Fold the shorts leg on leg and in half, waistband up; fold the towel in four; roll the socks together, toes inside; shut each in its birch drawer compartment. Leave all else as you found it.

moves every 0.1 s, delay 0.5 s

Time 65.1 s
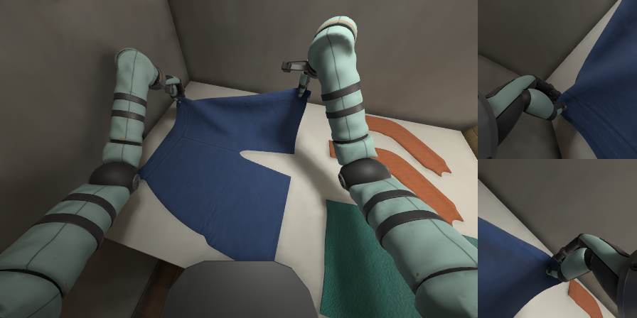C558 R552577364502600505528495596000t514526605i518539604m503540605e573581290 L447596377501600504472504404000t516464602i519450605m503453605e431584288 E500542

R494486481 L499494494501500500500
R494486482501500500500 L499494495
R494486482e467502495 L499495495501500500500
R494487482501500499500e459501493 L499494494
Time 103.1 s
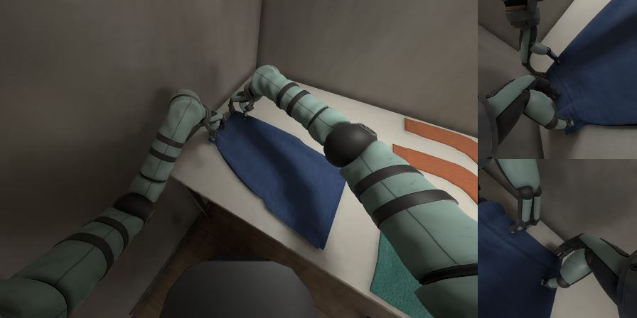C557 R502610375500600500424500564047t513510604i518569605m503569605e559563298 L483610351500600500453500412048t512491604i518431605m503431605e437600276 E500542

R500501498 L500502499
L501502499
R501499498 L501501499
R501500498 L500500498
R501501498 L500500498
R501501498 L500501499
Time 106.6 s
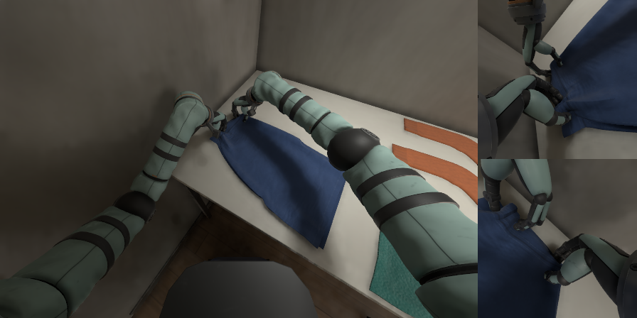C557 R504613374500600501424500564022t512520604i518555606m503554605e562566298 L485613354500600501453501412026t513481605i518443605m504443605e438599277 E500542

R504502497t501504500i500498499m500495499 L501502502t500492499i500506500m500506500
Rt501504500m500494499 Lt500492499i500507499m500506499
R502503498t501505500m500494499 Li500507499m500506499
Rm500498500 Lt500493499i500506499m500506499
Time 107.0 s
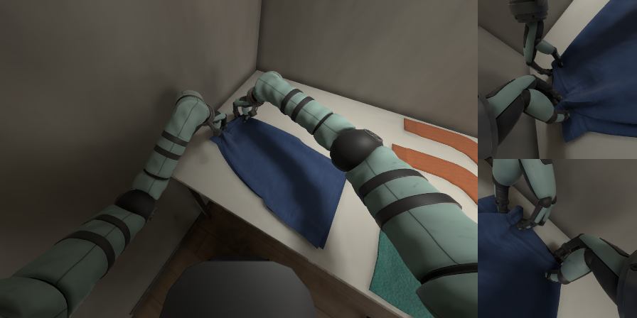C557 R505613373500600501424499564015t512523604i518552606m503550605e564566298 L486613355500600501453501412017t513477605i518448606m504448605e438599278 E500542

Rt501507498i499494498m500497498 L499503499t500498499i500502499m500506499
R502503499t502518493i499486495m501492496 Lm500506499
Rt504528487i498479491m501488494 Lt500489497i499508497m500503498
Rt504530486i499479491m501488494 L499502499t502477492i499516494m500506496
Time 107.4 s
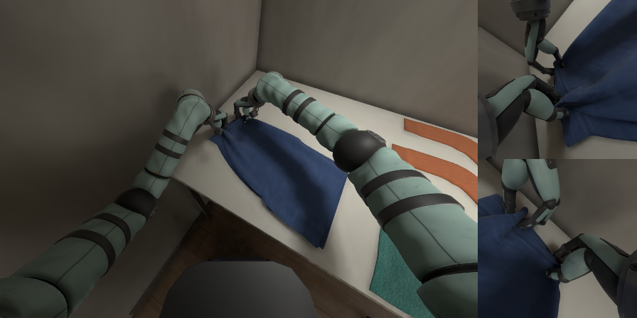C557 R505613372500600501424499564010t512525604i518550606m503547606e565567298 L486613356500600501453501412008t513473605i518452606m504452606e439598279 E500542

Lt504468485i498522490m501509494
Lt504467484i497523489m501511495
Rm499488494 Li495521489m501510495
Ri500482491 Li496522489
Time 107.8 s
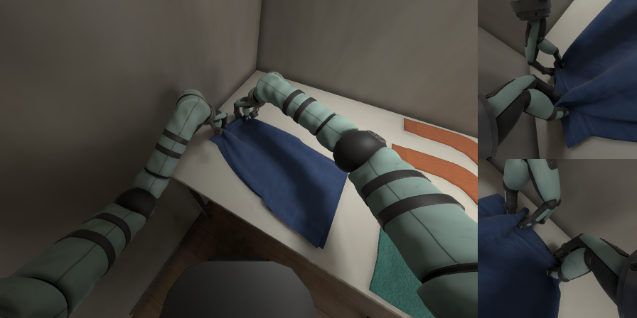C557 R506613372500600501423499564007t512528604i518548605m504546606e565567298 L486613356500600501453501412007t513473605i518453606m503455606e439598279 E500542

Lm500511494
hold
R502500499 L499500500t504468483i497523488
R502497499 L500497499
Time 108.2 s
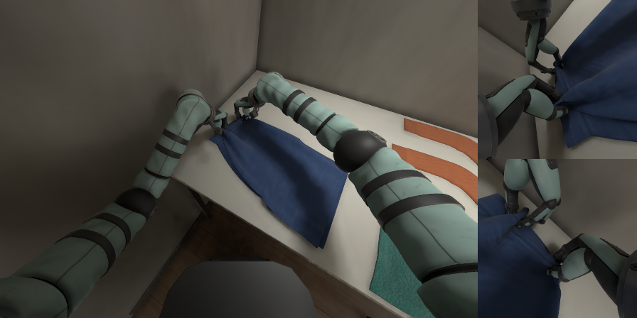C557 R506613372500600501424499564005t512528604i516546605m506546606e565567298 L486613356500600501453501412003t513470605i519455606m504455605e439598279 E500542

R502494499t504530486 L501493498
R503491498 L501490498
R503488497m496487494 L501488498
R502487497 L501486497
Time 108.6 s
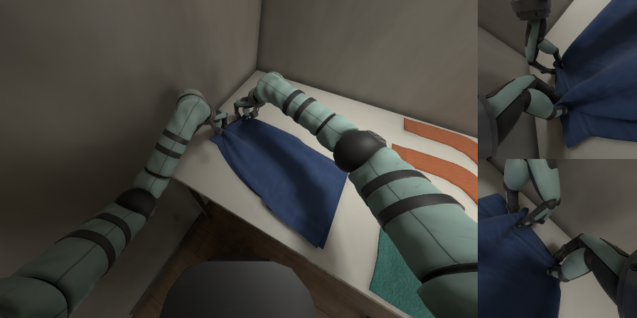C557 R506613372500600500424499564005t512528604i517545605m508546606e566567298 L486613356500600500453500412003t513470605i519455606m503455605e439598279 E500542

R502488497i499482491 L502486497
R502488497t505531486i500481491m503487494 L502487498
R502488498 L501487498
R502488498t505531485 L501487498
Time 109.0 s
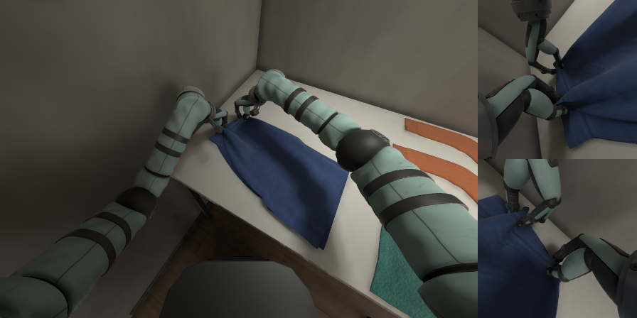C557 R506611371500600500424500565005t512528604i517545605m508546606e568565297 L486610355500600500453500412002t512470605i518455606m503455605e439597279 E500542

R502488497t505532485i499480490 L502488498
R502489498i499479490m504487494 L502488498
R502490498m504487493 L501489498
R501490498t505533484 L501489498
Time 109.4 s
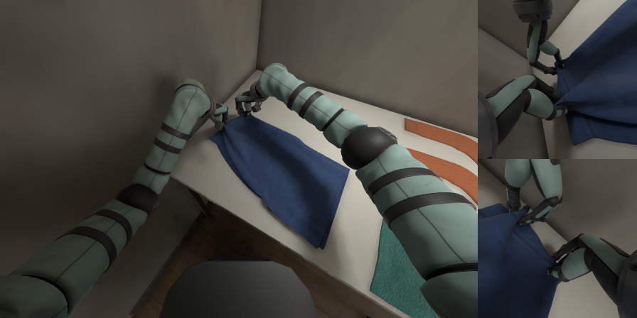C557 R507606371500600501424500565004t512528604i517545605m501544606e569564298 L487604354500600500453500412002t512470605i518455606m503455605e440595281 E500542

R500492498m504487493 L501492498
L501496498
L500498498
hold
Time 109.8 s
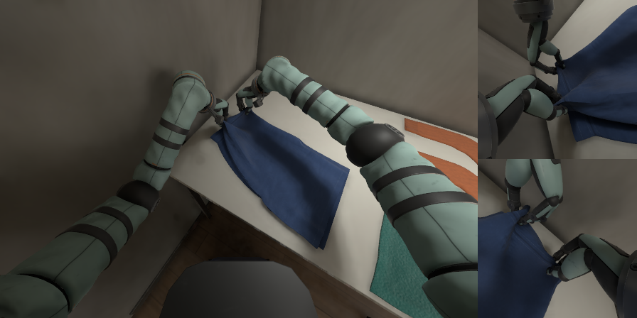C557 R508602371500600500424500564004t512527605i518545605m501544606e571562298 L488600354500600500453500412002t512470605i518455606m503455605e441593282 E500542

Rt504534484
hold
hold
R500499499i497479490m504486493
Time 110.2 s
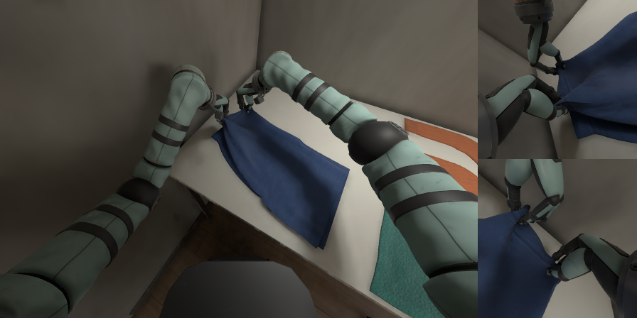C557 R508599370500600500424500564004t512527605i518544605m501543606e571561298 L488597354500600500453500412002t512470605i518455606m503455605e442593283 E500542

Ri497479489
Rt504535483
Ri497479489m503486492
hold
L500499499
R500501499 L499503500
R499504499 L499507500
R498506499 L499509501
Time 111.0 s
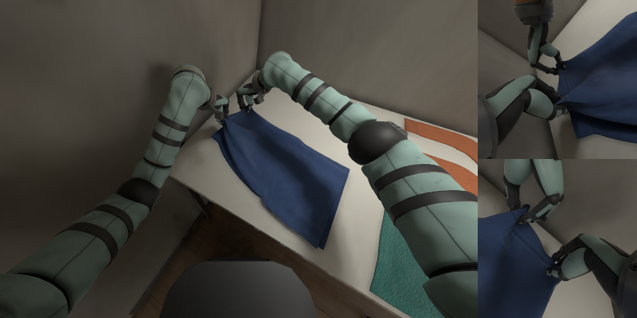C557 R508600371500600500424500564004t512527605i518543606m502543607e571561298 L488597354500600500453500412002t512470605i518455606m503455605e442593283 E500542

R498506499 L499510501
R499506499 L499511501
R499507499 L499512502
R499507499 L499511502
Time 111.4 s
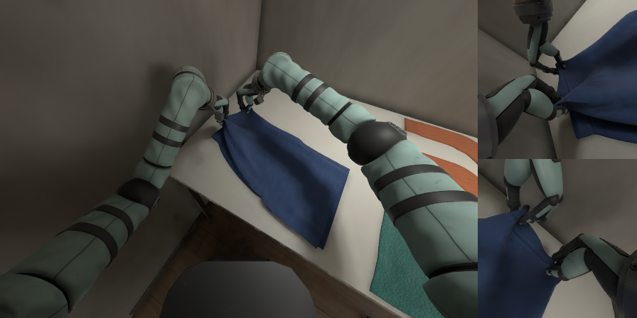C557 R508601371500600500424500565004t513527605i518543606m503543607e570562298 L488599354500600500453500412002t512470605i518455606m503455605e441593282 E500542

R498506499 L499510501
R498506499 L499510501
R499505498 L499508501
R500502498 L499504500
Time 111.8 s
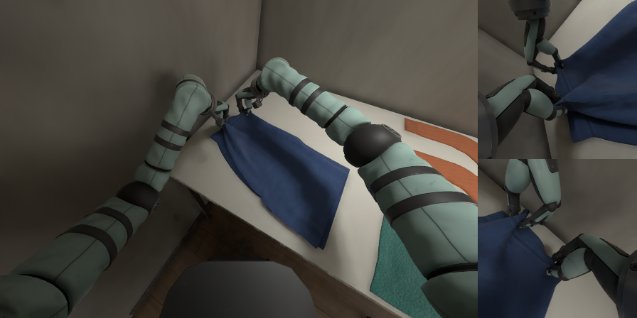C557 R507605371500600500424500564004t513527605i518543606m503543607e569563298 L488605355500600500453500412002t512470605i518455606m503455605e441595281 E500542

hold
hold
hold
L500499498t504472487i498519491m501508496
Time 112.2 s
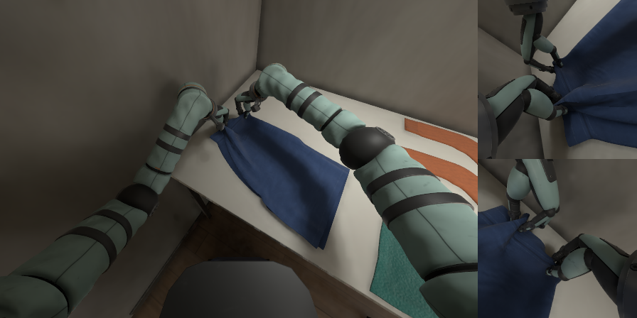C557 R506608371500600500424500564004t513527605i518543606m503543607e568565298 L487610356500600500453500412002t512470605i518455606m503455605e440596280 E500542

L499499497t502490496i499503498m501496499
L499498496t501512500i500483501m501483500
L498498496t500520500i500479499m501479500
L498499496t501523500i500479499m500480500
L499499497t500514500m500489500
L499499497t500505500i500495500m500496500
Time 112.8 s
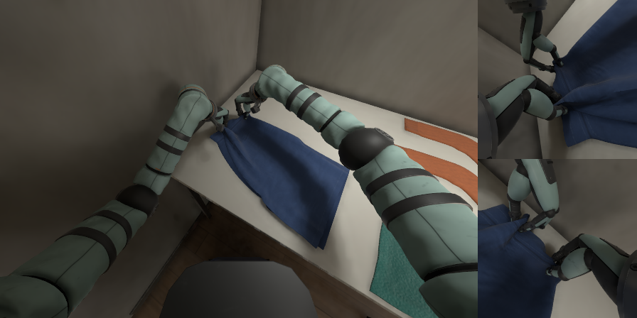C557 R506608371500600500424500564004t513527605i518543606m503543607e568565298 L487611356500600500453500412002t512470605i518455606m503455605e440597279 E500542

L498499497
L498498496t500499500i500501500m500501500
L499498496
L499499497
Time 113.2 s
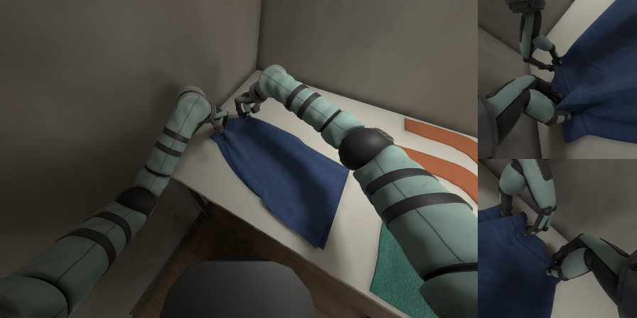C557 R506608371500600500424500564004t513527605i518543606m503543607e568565298 L487611355500600500453500412041t513487605i518434606m504434605e439597278 E500542

L499499497
L499499496
L498499496
hold
